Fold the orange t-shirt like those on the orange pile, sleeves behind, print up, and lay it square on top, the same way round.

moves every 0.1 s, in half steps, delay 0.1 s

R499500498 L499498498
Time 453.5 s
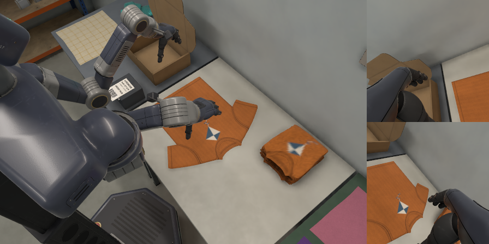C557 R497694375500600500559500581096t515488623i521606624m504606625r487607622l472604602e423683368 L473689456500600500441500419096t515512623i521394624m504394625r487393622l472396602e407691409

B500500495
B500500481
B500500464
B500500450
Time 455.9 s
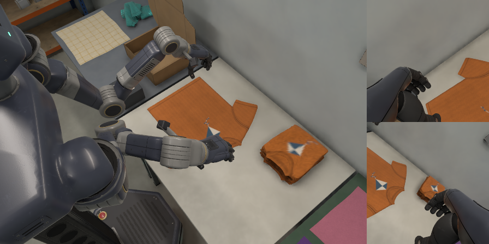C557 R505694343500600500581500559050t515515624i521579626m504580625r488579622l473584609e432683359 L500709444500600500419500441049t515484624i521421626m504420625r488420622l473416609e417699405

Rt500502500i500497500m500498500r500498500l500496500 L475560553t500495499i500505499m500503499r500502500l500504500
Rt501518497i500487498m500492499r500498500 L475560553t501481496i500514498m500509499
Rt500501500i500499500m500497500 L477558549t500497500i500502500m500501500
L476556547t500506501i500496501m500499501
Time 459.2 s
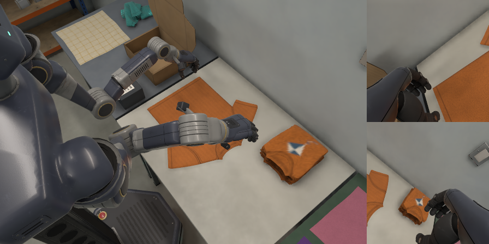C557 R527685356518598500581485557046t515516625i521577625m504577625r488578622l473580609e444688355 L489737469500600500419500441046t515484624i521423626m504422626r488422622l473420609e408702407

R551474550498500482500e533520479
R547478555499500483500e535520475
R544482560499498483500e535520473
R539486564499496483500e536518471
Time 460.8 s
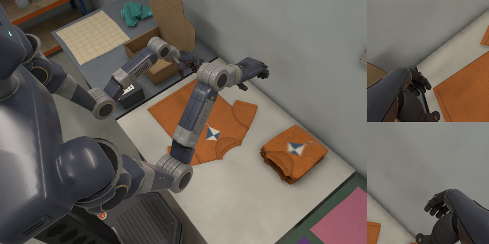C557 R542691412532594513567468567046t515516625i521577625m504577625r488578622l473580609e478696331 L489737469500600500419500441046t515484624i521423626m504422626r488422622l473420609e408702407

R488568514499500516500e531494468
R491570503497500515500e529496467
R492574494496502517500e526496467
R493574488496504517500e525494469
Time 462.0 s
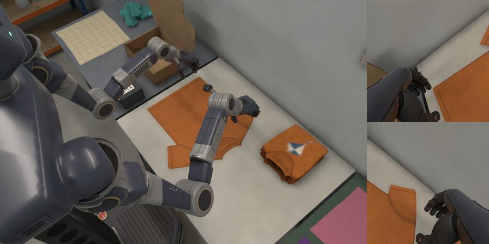C557 R538734404502600501580498560046t515516625i521577625m504577625r488578622l473580609e490693313 L489737469500600500419500441046t515484624i521423626m504422626r488422622l473420609e408702407

R498520484498504503500e504496493
R498512492499502502500e504498498
R498504496
hold
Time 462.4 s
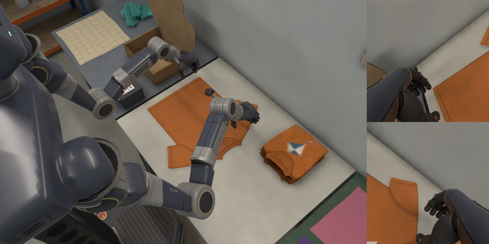C557 R538737402500600500581500559046t515516625i521577625m504577625r488578622l473580609e490693311 L489737469500600500419500441046t515484624i521423626m504422626r488422622l473420609e408702407

hold
R498508499 L498508499
R498518499 L498518499
R498524499 L498524499
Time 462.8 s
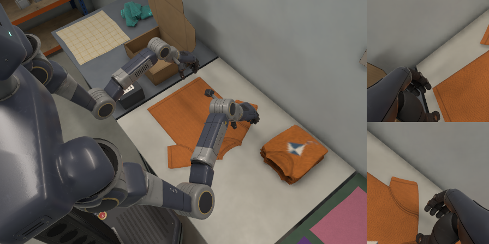C557 R538740402500600500581500559046t515516625i521577625m504577625r488578622l473580609e490694311 L489739469500600500419500441046t515484624i521423626m504422626r488422622l473420609e407702407

R498526499 L501526498
R498532499 L501532498
R498534499 L500534500
R498534499 L500536500
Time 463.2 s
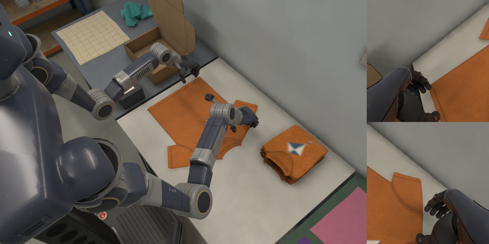C557 R538747402500600500581500559046t515516625i521577625m504577625r488578622l473580609e488695312 L489746469500600500419500441046t515484624i521423626m504422626r488422622l473420609e407703406

R498534499 L500534500
R498532499 L500532500
R498528499 L500528500
R498524499500500500500 L499524497
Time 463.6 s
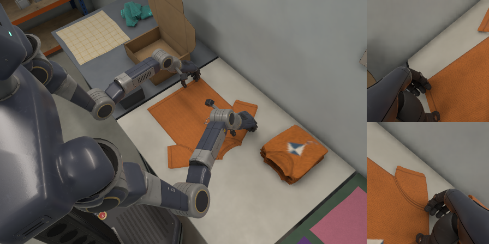C557 R538754402500600500581500559046t515516625i521577625m504577625r488578622l473580609e487695313 L490754469500600500419500441046t515484624i521423626m504422626r488422622l473420609e407703406

R499520497 L499518497
R499510497 L498510499
hold
hold
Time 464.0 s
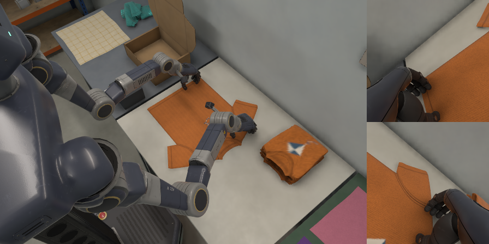C557 R538756402500600500581500559046t515516624i521577625m504577625r488578622l473580609e487695313 L490756469500600500419500441046t515484624i521423625m504422625r488422622l473420609e407703406

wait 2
Rt500501500 L498502499
L499502502
Li500499500
hold
Lm500500499
hold
L498502499t499499500
R499504497
R498506499t500505500i500498500m500499500r500494500l500494500 L498504499t500495500i500502500r500506500l500506500
Rt501514498i500493499m500496499 Lt501485498i500508499m500503500
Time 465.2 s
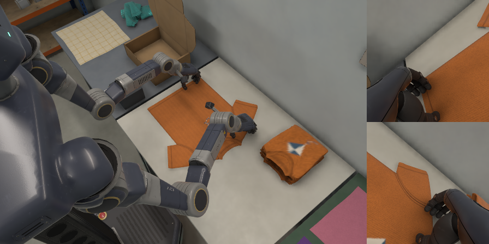C557 R538756402500600500581500559046t515516624i521577625m504577625r488577622l473579609e487695313 L490756469500600500419500441045t515483624i521423625m504423624r488423622l473421609e407703407

Rt502523495i500488498m500494499l500495500 Lt502475495i500513498m500506500
Rt502521495i500488498m500494499r500497500l500497500 Lt502477494i500513498m500507499r500503500l500503500
R499504497t501516495i500490498m500494499r500496500l500496500 Lt501484495i500511498m500507499r500505500l500505500
Rt500504500i500495500m500496500r500495500l500494500 Lt500497500i500505500m500505500r500507500l500507500
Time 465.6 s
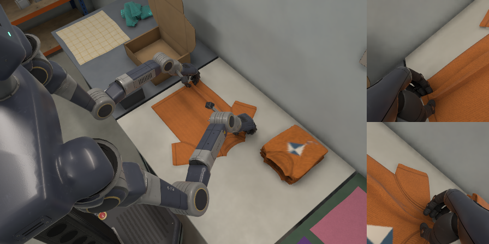C557 R538757402500600500581500559013t517539620i521565623m504569624r488570622l473572609e487695314 L490757470500600500419500441009t517458619i521437623m504431623r488430622l473428609e407703407

Rt499498502i500498501m500497501r500494500l500494500 Lt499504502i500501500
Rt499493503i500501501 Lt499508503i500498501m500500501r500502500l500502500
Rm500498501r500495500l500496500 Lt499513503i500495501m500498501r500497500l500497500
Rt499495502l500496500 Lt499515504i500493502m500497502r500495500l500495500
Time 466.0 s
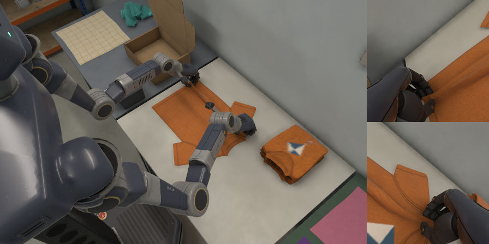C557 R538757402501600500581499559014t516536622i521564624m504566625r488564622l472566609e487695313 L490757469500600500419500441015t516465622i521437624m504433624r488434622l472432609e407703406

Rt499496502i500501501 Li500493502
Rt500496501r500499500 Lt499508501i500493501m500497501
Rt500497501r500499500l500499500 Lt499505501
Rr500498500l500499500 Lt500504500i500495500
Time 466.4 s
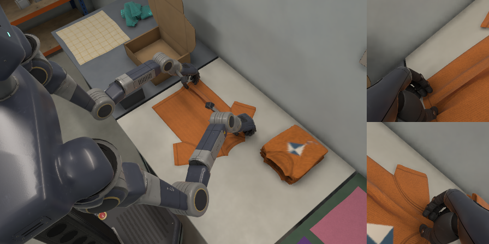C557 R538757402501600500581499559017t516533623i521564625m504565625r488562622l472563609e487695313 L490757469500600500419500441030t515476624i521430625m504431625r488430622l472428609e407703406

Lt500501500i500498500r500503500l500503500
Rt500497501r500501500l500501500 Lt501490498i500504499m500502499r500505500l500506500
Rt500495501i500503501m500501501r500505500l500505500 Lt502480495i500510498m500505499l500505500
Rt500494501i500504501m500502501r500507500l500507500 Lt503471490i499515496m500508498
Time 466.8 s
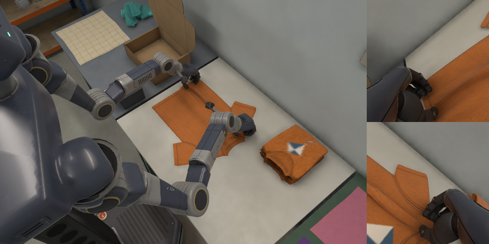C557 R538757402500600500581499559018t515532624i521564625m504565625r488562622l472564609e487695313 L490757469500600500419500441020t516468623i521433624m504432624r488434622l472433609e407703407

Rm500502500r500506500 Lt502476491i499513497r500501500
Rt499495501i500504501m500502500 Lt501490497i500507499m500504499r500503500l500503500
Rt500499500i500501500m499500500r500497500l500497500 Lt500498500i500504499m500502500r500504500
Rt500505500i500498500m500498500r500493500l500493500 Lt500500501i500504500r500504500l500504500
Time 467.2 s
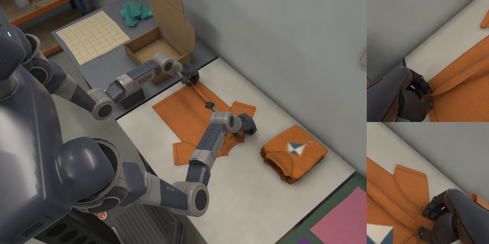C557 R538756402500600500581499559023t515528624i521566625m504567625r488567622l472569609e487695313 L490757469500600500419500441000t517454619i521439623m504438623r488437622l472435609e407703406

Rt501510498i500495499m500496499 Lt499503502i500502500m500501501r500503500l500503500
Rt501515496i500493498m500496499 Lt499506503i500501501m500500501r500502500
Rt501515495i500492498m500495499r500498500 Lt499504502i500501500m500501501r500502500l500502500
Rt501515494i500492497m500495498l500499500 Lr500502500l500502500
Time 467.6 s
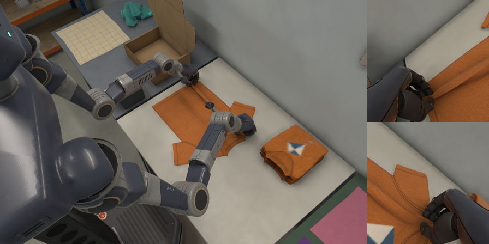C557 R538757402500600500581499559005t516541621i521560624m504562624r488561622l472562609e487695313 L490757469500600500419500441004t516459622i521441624m504439624r488440622l472438609e407703407

Rt502515493i499491497m500495498r500498500 Lt500498500i500502500m500501500r500502500l500502500
Rt503522489i499486495m501493497l500498500 Lt501491497i500506499m500503499
Rt503526486i499484494m501492497 Lt502484493i500510497m500505498r500501500l501501500
Rt504529483i499481493m501491497r500499500 Lt504474486i499516494m500509497r500502500l501502500
Rt504531481i499480491m500490496r500498500l500498500 Lt504471483i499518492m500509497
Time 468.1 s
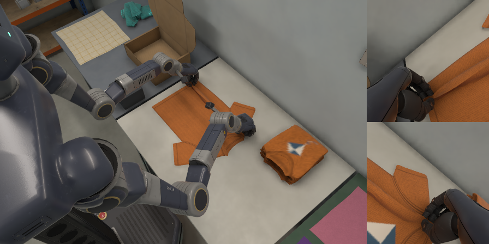C557 R538757402500600500581499559001t516544621i520559624m505560623r488559622l472560609e487695313 L490757469500600500419500441000t516457621i521442624m504441624r488443622l472441609e407703406

Rt505531480i500478491m500489496r500497500 Lt505468480i499520491m500510496
Rt506532480m500489496l500498500 Lt505467479i499522490m501510496r500502500l500502500
Rr500498500l501498500 Lt505467479m501510496
Rt507533480i504477490m501489496r500498500 Lt504467479i497523489m501509496r500502500l500502500
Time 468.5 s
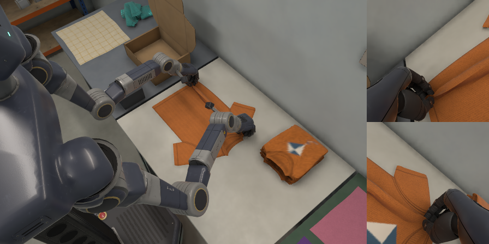C557 R538757402500600500581499559000t514544621i516559624m504558624r488556622l472558609e487695313 L490757469500600500419500441000t517455621i523441625m504445623r488445622l473443609e407703407

Rt507533479m501488495l500498500 Lt504467479i496524489r500502500l500502500
Ri503476489r500498500 Lm500509496
Ri501475489l500498500 Li497525489
Rt505533479 Lt504467479r500501500l500501500
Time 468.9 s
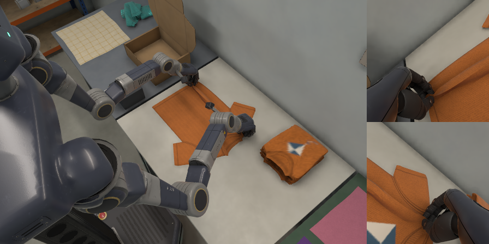C557 R538757402501600500581499559000t517545621i520559625m504558624r488554622l472555609e487695313 L490756469500600500419500441000t517454621i521441625m504446623r488447622l473445609e407703406

Lt505466478i497526488m501509496
Rm500488495 Lt505466478r500501500l500501500
Rt504534479r500499500 Li498527488m501510496
R497502498t504534478 L498502499r500501500l500501500
R497494498i498474488m501488494l500499500 L498492499
R498482499t504535478 L498482499t505465477r500501500l500501500
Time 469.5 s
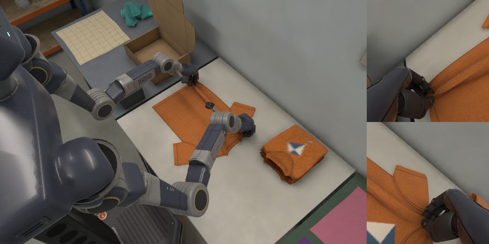C557 R538756402500600500581499559000t517545621i521560625m503557625r488553622l472555609e487695313 L490756469500600500419500441000t517453621i522441626m503448624r488448622l472447609e407703406

R498472499m502488494r500499500e512492496 L498470499i497528487m502509495r500501500
R499464497t504535478m502488494 L498464499
R499460497t504535477i497473488m501487494l500499500 L498460499
R498458499 L498456499m500510495
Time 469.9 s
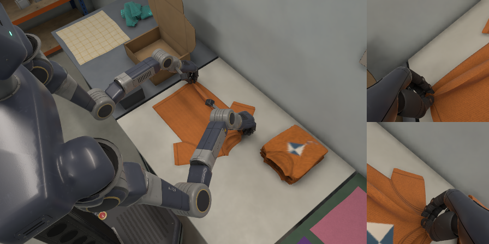C557 R538750402500600500581500559000t518545622i523560626m505557625r488552622l472554609e488695312 L490750469500600500419500441000t517453621i522440626m505447624r488449622l472447609e407703406

R500456500r500499500 L500454500
R502454501t504535477i498471487l500499500 L500454500
R503450502m501489495 L502452501
R503450502r500499500 L503450502
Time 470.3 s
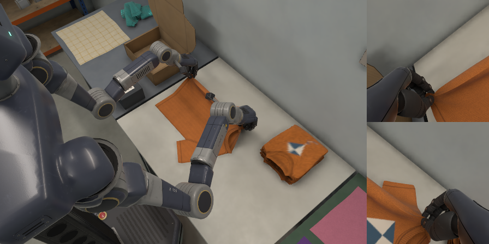C557 R539741402500600500581500559000t518546622i521560626m504554624r488551622l472553609e490693312 L490740469500600500419500441000t517453621i522440626m504447624r488449622l472447609e408702407

R505450503 L505450503
R507450504t503536476i497471486m501489494l500499500 L504452505
R507452504 L506452506
R507454504 L506454506
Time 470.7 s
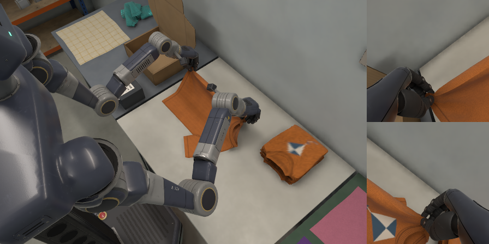C557 R540730403500600500581500559000t519546622i522559626m504553624r488550622l472552609e493690313 L491730471500600500419500441000t517453621i522440626m504447624r488449622l472447609e412700410

R508456505e524476511 L508454505
R510460507 L508458505
R509464504 L508462505
R507466504 L507468504
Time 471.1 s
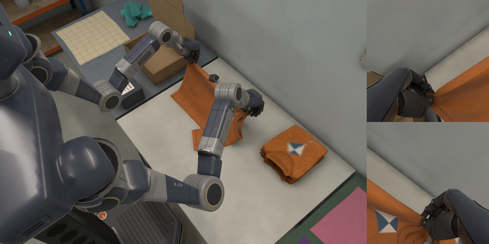C557 R542721405500600500581500559000t519546622i522559626m504553624r488550622l472551609e498686315 L493720472500600500419500441000t517453621i522440626m504447624r488449622l472447609e415697413

R507470504 L507472504
R504478505 L505476503
R502486501
hold
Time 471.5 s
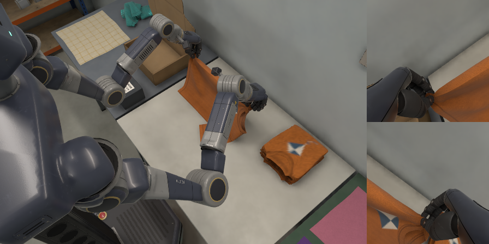C557 R544715406500600500581500559000t519546622i522559626m504553624r488550622l472551609e499684317 L495715473500600500419500441000t517453621i522440626m504447624r488449622l472447609e418695415

hold
R498498499 L498496499
R502490501 L501488503
R507480504 L506480506
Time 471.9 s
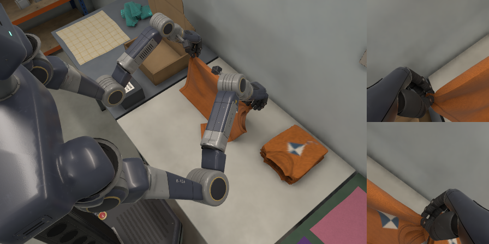C557 R544715406500600500581500559000t519546622i522559626m504553624r488550622l472551609e500683317 L495714473500600500419500441000t517453621i522440626m504447624r488449622l472447609e418695415

R510474507 L510474507
R511470509 L512470508
R513466509 L513464509
R515462510 L512462510
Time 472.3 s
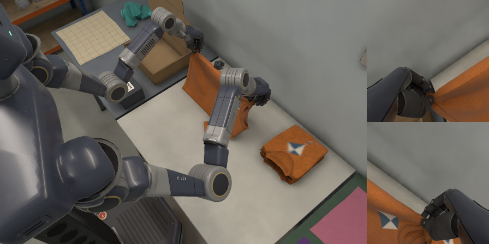C557 R547709408500600500581500559000t519546622i522559626m504553624r488550622l472551609e502679320 L498709475500600500419500441000t517453621i522440626m504447624r488449622l472447609e422691418

R515460510 L514460512
R517458511 L516458513
R517454514 L518454512
R516454513 L518454512
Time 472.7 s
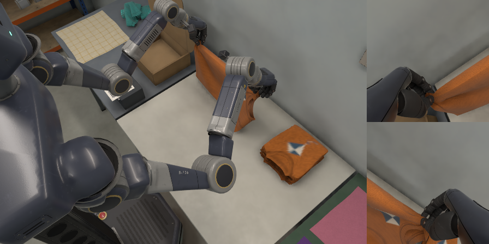C557 R551700411500600500581500559000t519546622i522559626m504553624r488550622l472551609e505673325 L501700478500600500419500441000t517453621i522440626m504447624r488449622l472447609e427685422

R517454511e517460521 L518454512
R518454512 L516454513
R518454512 L516454513
R517456511 L516456513
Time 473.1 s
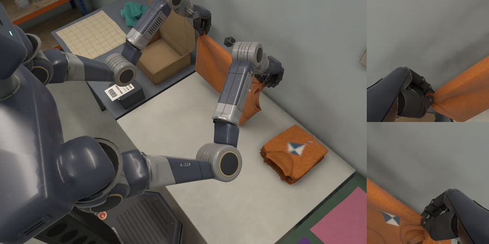C557 R555690414500600500581500559000t519546622i522559626m504553624r488550622l472551609e508665329 L506690481500600500419500441000t517453621i522440626m504447624r488449622l472447609e432677426

R515460510 L515460510
R513462509 L513462509
R513464509 L513464509
R512468508 L512468508
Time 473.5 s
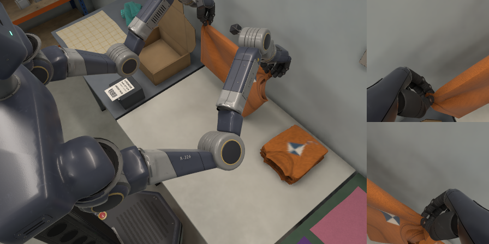C557 R559682416500600500581500559000t519546622i522559626m504553624r488550622l472551609e510658333 L510682484500600500419500441000t517453621i522440626m504447624r488449622l472447609e436669429

R510472507 L510472507
R507476504 L507476504
R502486501 L502484501
hold
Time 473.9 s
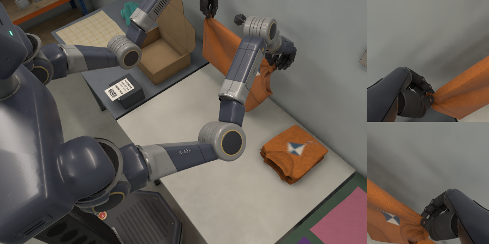C557 R561676418500600500581500559000t519546622i522559626m504553624r488550622l472551609e510654335 L512676486500600500419500441000t517453621i522440626m504447624r488449622l472447609e438664431

L498498499
hold
R498498499
R495502497 L493502496
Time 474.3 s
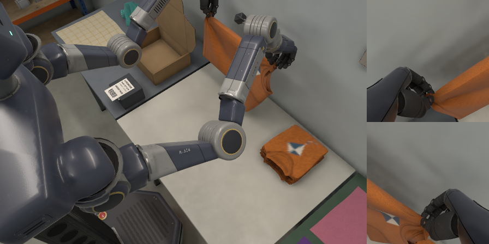C557 R561676418500600500581500559000t519546622i522559626m504553624r488550622l472551609e510654335 L512676486500600500419500441000t517453621i522440626m504447624r488449622l472447609e438664431

R489510491499500502500 L487512491499500502500
R483518486498500503500 L484520487
R481522485498500503500 L483522486499500502500
R481524485498500503500 L481522485498500503500
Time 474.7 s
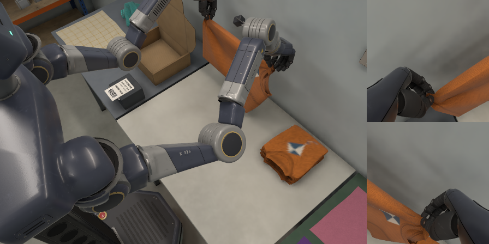C557 R559679417499600499581502559000t519546622i522559626m504553624r488550622l472551609e510658333 L510679484499600499419499441000t517453621i522440626m504447624r488449622l472447609e436669429

R481524485498500503500 L479522484498500503500
R479524484498500503500 L479524484498500503500
R478524483498500503500 L478524483498500503500
R476524482498500503500 L476526482497500505500
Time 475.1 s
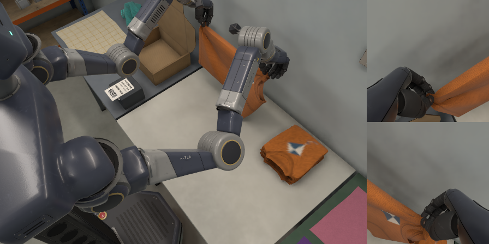C557 R555685414496600498581505559000t519546622i522559626m504553624r488550622l472551609e509663330 L506685481497600498419496441000t517453621i522440626m504447624r488449622l472447609e433674427

R476528482498500503500e499518483 L476528482
R474528481498500503500 L475528483498500503500
R474528481497500505500 L474528481497500505500
R473530480 L473528480497500505500
